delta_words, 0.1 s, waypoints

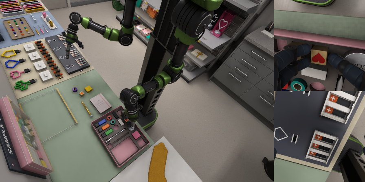R -342 772 869, 0 100 0, 45 0 89, 126, tips 0 -75 146, 12 74 147, -12 74 147. L 76 845 387, -13 98 16, 60 21 -77, 25, tips 0 21 144, 12 -21 146, -12 -21 147. Base. Camera 1730, 13 80 58, 99 -16 0

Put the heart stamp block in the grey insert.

R away 1 tipaway 0t500500500i500500500m500500500 L left 4 up 21 away 2 tipnear 1 open 3t500501500i500499500m500499500 B500500500
